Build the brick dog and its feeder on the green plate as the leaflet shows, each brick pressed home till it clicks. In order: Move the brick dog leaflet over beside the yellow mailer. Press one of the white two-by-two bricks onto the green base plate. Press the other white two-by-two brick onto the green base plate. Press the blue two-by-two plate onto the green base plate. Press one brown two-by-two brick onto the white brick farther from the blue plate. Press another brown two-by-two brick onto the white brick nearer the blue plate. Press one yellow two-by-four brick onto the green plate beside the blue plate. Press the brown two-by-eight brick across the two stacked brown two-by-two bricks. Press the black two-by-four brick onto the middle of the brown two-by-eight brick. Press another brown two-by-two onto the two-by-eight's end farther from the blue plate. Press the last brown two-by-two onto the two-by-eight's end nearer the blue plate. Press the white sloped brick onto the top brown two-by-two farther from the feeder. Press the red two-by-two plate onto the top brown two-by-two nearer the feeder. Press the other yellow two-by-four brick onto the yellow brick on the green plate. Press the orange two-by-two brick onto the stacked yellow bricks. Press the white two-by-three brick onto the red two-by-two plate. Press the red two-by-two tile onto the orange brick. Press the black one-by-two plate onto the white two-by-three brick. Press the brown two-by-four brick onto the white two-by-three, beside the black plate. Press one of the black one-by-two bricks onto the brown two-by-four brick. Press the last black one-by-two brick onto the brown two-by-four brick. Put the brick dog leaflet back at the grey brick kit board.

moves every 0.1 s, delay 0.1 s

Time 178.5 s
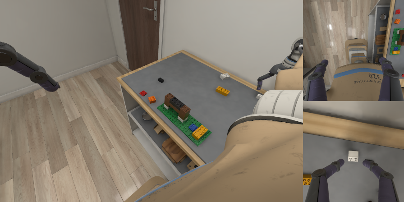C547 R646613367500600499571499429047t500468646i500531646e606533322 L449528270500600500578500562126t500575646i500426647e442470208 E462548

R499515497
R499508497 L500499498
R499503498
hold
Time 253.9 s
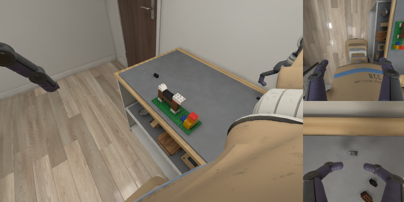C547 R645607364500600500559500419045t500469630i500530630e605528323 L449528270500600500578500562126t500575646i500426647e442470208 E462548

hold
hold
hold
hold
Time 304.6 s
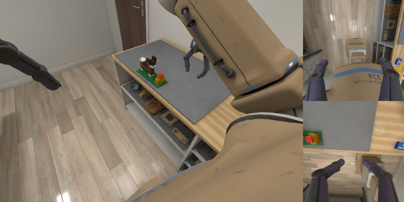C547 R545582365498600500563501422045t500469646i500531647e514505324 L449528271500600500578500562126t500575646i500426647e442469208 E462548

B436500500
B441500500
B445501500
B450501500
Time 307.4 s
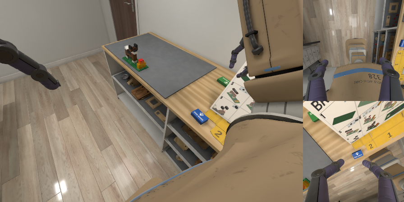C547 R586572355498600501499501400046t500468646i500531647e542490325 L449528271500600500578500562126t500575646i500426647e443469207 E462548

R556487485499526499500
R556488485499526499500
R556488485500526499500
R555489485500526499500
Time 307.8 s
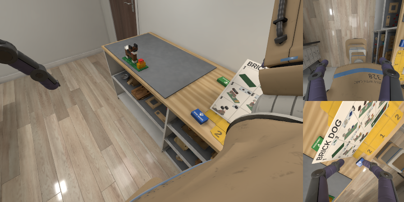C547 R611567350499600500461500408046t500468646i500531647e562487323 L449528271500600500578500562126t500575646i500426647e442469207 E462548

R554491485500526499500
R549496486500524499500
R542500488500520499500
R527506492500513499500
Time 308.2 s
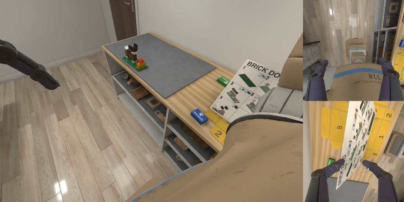C547 R633565344499600500430500429046t500468646i500531647e583487315 L448528271500600500578500562126t500575646i500426647e442469207 E462548

R512509496500506499500
R502506498500502499500
hold
hold
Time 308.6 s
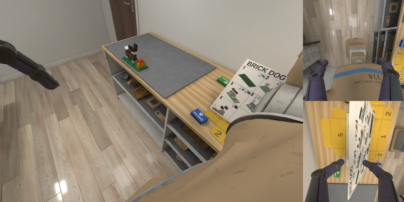C547 R641568343499600500421500438046t500468646i500531647e589490313 L448528271500600500578500562126t500575646i500426647e442469207 E462548

hold
hold
hold
R503502496
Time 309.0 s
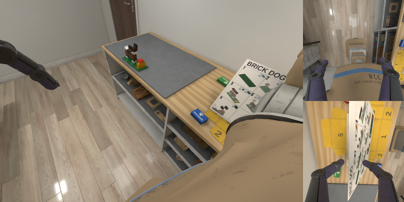C547 R641568343500600500421500438046t500468646i500531647e589490313 L448528271500600500578500562126t500575646i500426647e442469207 E462548

R507507493
R507516493
R504524495
R501521497
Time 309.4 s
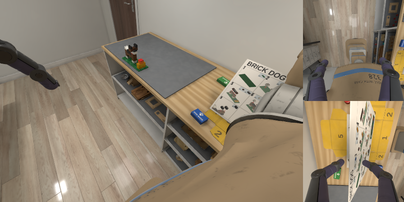C547 R643572341500600500421500438046t500468646i500531647e591492314 L448528271500600500578500562126t500575646i500426647e442469208 E462548

R499513499
R499506499
hold
hold
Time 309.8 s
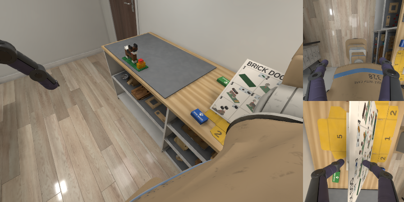C547 R643579341500600500421500438046t500468646i500531647e591496317 L448528271500600500578500562126t500575646i500426647e442469207 E462548

R500498498
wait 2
Rt500505500i500495500
hold
Rt500505500i500495500
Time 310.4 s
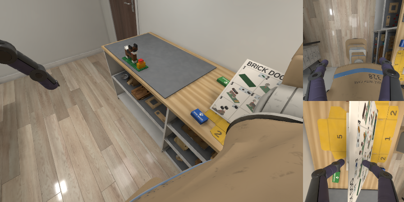C547 R644579341500600500421500438042t500471646i500529647e591496317 L448528271500600500578500562126t500575646i500426647e442469207 E462548

Rt500505500i500495500
Rt500505500i500495500
Rt500505500i500495500
Rt500505500i500495500
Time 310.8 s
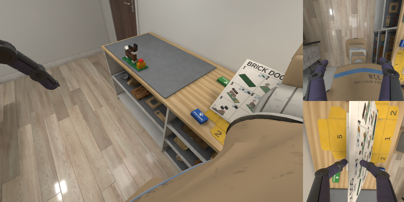C547 R644579341500600500421500438029t500477646i500523647e591496317 L448528271500600500578500562126t500575646i500426647e442469207 E462548

Rt500505500i500495500
Rt500505500i500495500
Rt500505500i500495500
Rt500505500i500495500
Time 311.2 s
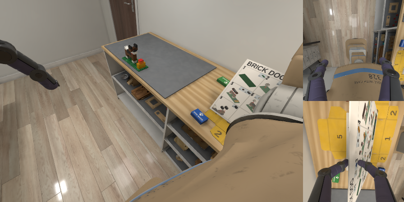C547 R644579341500600500421500438016t500484646i500517647e591496317 L448528271500600500578500562126t500575646i500426647e442469207 E462548

Rt500505500i500495500
Rt500499500i500495500
Rt500498500i500495500
Rt500498500i500495500
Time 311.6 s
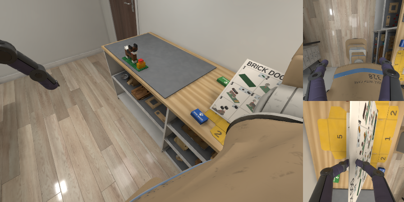C547 R644579341500600500421500438010t500485646i500512647e591496317 L448528271500600500578500562126t500575646i500426647e442469207 E462548

Ri500495500
Ri500494500
Rt500505498i500494497
Rt500505500i500497500
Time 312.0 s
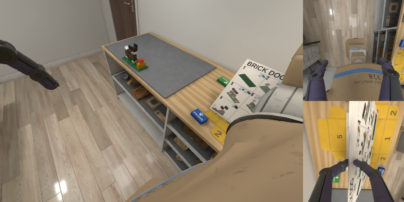C547 R644579341500600500421500438005t500484646i500506647e591496317 L448528271500600500578500562126t500575646i500426647e442469207 E462548

Rt500502500i500497499
Rt500507497i500488495
Rt500512494i500479489
Rt500516492i500476486
Ri500478487
R498497497i500477487
R495495495
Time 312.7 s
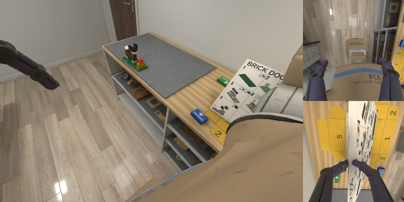C547 R643579341499600500421499438000t500487646i500504646e591495317 L448528271500600500578500562126t500575646i500426647e442469207 E462548

R490492492i500478487
R484489487
R479487483
R476486480
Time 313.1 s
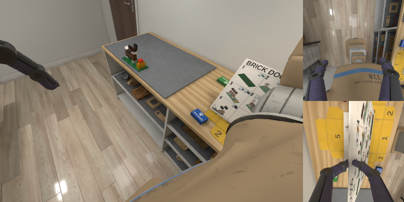C547 R639577338500600500421500438000t500487645i500503646e586492318 L448528271500600500578500562126t500575646i500426647e442469207 E462548

R474486479
R475488478
R477488481
R480487483
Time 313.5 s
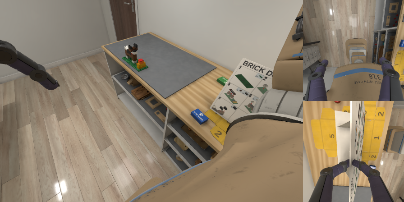C547 R628571328500600501421501438000t500488645i500503646e572486319 L448528271500600500578500562126t500575646i500426647e442469207 E462548

R487485488
R494483493
R499481497
R500478498
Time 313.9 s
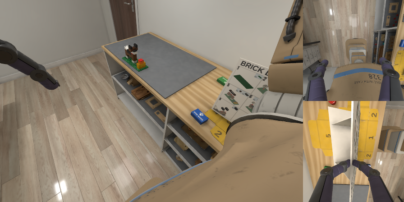C547 R623566325500600500421500438000t500489645i500503646e567483317 L449528271500600500578500562126t500575646i500426647e442469207 E462548

R500479499
R500481499
R500486498
hold
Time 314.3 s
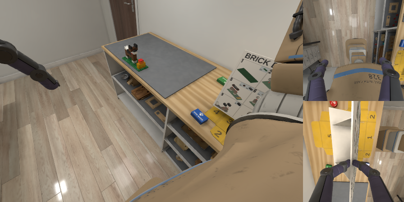C547 R623558325500600500421500438000t500489645i500503646e567480313 L448528271500600500578500562126t500575646i500426647e442469207 E462548

hold
hold
hold
hold
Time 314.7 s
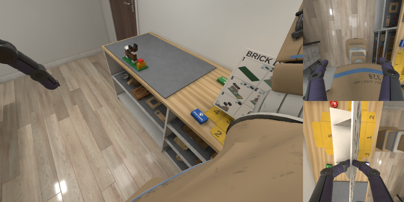C547 R623557325500600500421500438000t500489645i500503646e567480313 L448528271500600500578500562126t500575646i500426647e442469207 E462548

R500498498
hold
hold
R495498505
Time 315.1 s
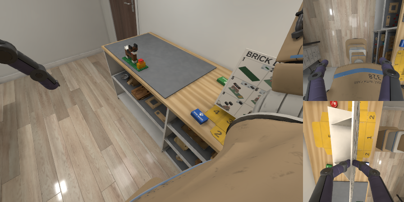C547 R623558325500600500421500438000t500489645i500503646e567480313 L448528271500600500578500562126t500575646i500426647e442469207 E462548

R489497512
R482496522
R476495531
R471495538
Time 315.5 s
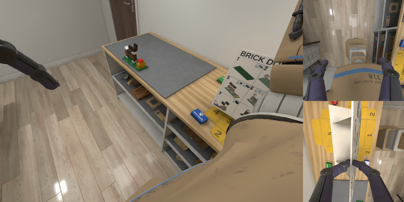C547 R618557332500600500421500438000t500489645i500503646e562480314 L448528271500600500578500562126t500575646i500426647e442469208 E462548

R468495541
R467494542
R466494543
R467494543
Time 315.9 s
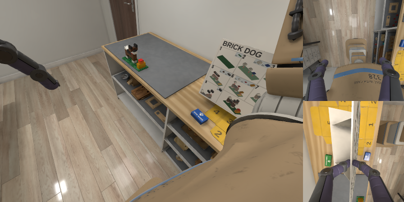C547 R604556351500600499421500438000t500489645i500503646e558480315 L449528271500600500578500562126t500575646i500426647e442469207 E462548

R468494542
R470495539
R474495533
R481496524
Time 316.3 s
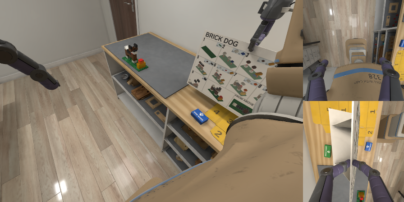C548 R592555367500600499421500438000t500489645i500503646e559482317 L449528270500600500578500562126t500575646i500426647e442469207 E462548

R488496514
R494497505
R498497500
hold
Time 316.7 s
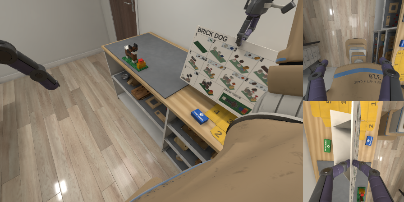C548 R586554375500600500421500438000t500489645i500503646e561483319 L449528270500600500578500562126t500575646i500426647e442469207 E462548

hold
hold
hold
B502500500
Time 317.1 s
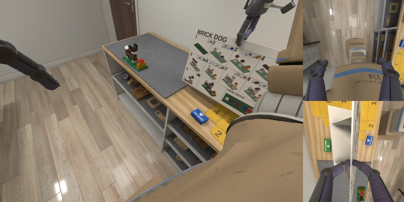C548 R586554375500600500421500438000t500489645i500503646e561483319 L449528270500600500578500562126t500575646i500426647e442469207 E462548

B505500500
B508500500
B512500500
B516500500
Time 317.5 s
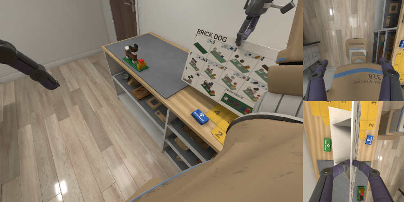C547 R586554375500600500421500438000t500489645i500503646e561483319 L448528271500600500578500562126t500575646i500426647e442469207 E462548

B519500500
B521499500
B525499499
B528500499
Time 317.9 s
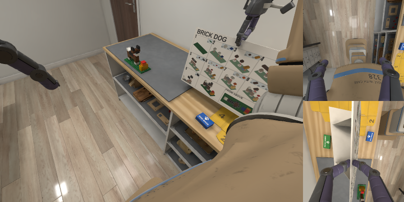C547 R586554375500600500421500438000t500489645i500503646e560483320 L448528271500600500578500562126t500575646i500426647e441469209 E462548

B531500500
B534500500
B537499500
B539499500
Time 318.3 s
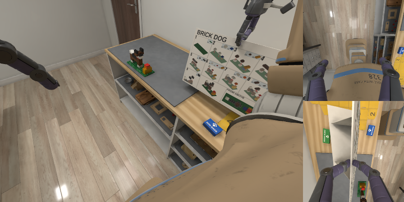C547 R586554375500600500421500438000t500489645i500503646e560483321 L448528271500600500578500562126t500575646i500426647e441469209 E462548

B541500500
B543500499
B546499499
B546499500
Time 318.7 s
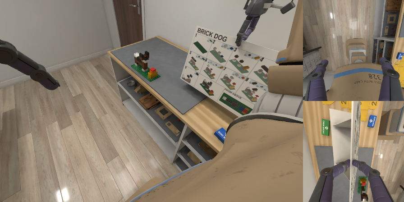C547 R586554375500600500421500438000t500489645i500503646e561483319 L449528270500600500578500562126t500575646i500426647e442469207 E462548

B549500500
B550500499
B550499499
B552499500
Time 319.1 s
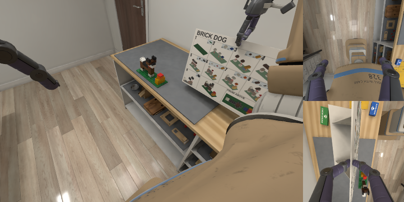C548 R586554375500600500421500438000t500489645i500503646e561483319 L448528271500600500578500562126t500575646i500426647e442469207 E462548

B552499500
B553499499
B552500499
B551500500
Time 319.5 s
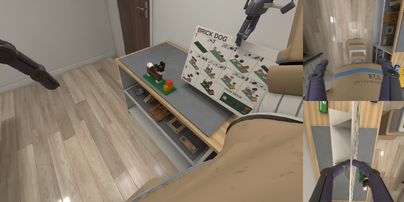C548 R586554375500600500421500438000t500489645i500503646e561483319 L449528271500600500578500562126t500575646i500426647e442469207 E462548

B552499500
B551499500
B550499499
B548500499
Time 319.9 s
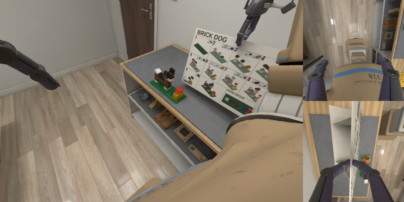C547 R586554375500600500421500438000t500489645i500503646e560483321 L449528270500600500578500562126t500575646i500426647e441469209 E462548

B547500500
B545499500
B544499499
B542500499
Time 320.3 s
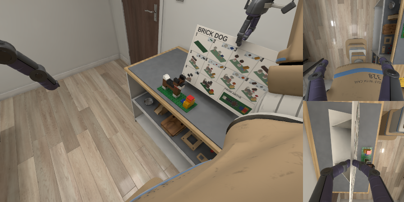C548 R586554374500600500421500438000t500489645i500503646e561483319 L449528270500600500578500562126t500575646i500426647e442469207 E462548

B540500500
B537499500
B534499500
B531500500
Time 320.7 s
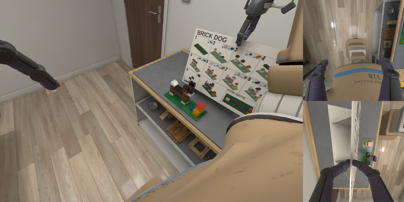C548 R586554374500600500421500438000t500489645i500503646e561483319 L449528270500600500578500562126t500575646i500426647e443469207 E462548

Rt500512495i500478487 B528500500
B525500499
B522500499
B519499500
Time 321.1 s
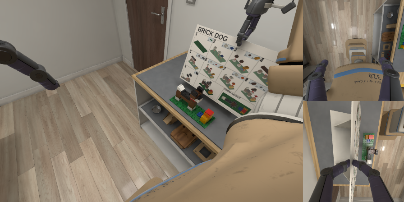C548 R586554374500600500421500438000t500488645i500502646e561483319 L449528270500600500578500562126t500575646i500426647e442469207 E462548

B516499500
B512500500
B509500500
B505500500
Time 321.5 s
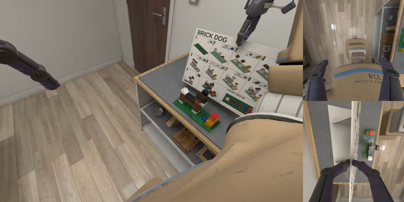C548 R586554374500600500421500438000t500488645i500502646e561483318 L449528270500600500578500562126t500575646i500426647e443469206 E462548

hold
hold
hold
R499498499
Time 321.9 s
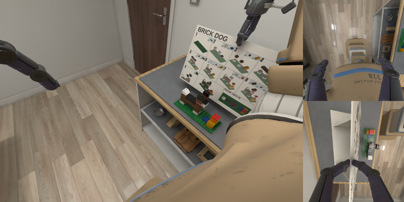C548 R586554374500600500421500438000t500488645i500502646e561483319 L449528270500600500578500562126t500575646i500426647e442469207 E462548

hold
hold
hold
R499502496
